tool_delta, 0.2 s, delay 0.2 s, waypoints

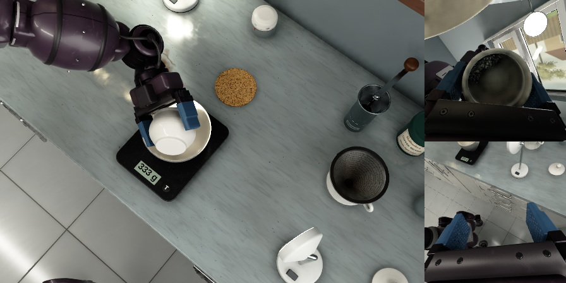R 51 679 -259, 2 60 80, 100 3 -5, 94. L -71 817 293, 34 24 -91, 77 -62 13, 88. Camera 996, 1 95 32, 100 -1 0

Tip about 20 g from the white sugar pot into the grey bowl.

R500500500 L500500500500500501490
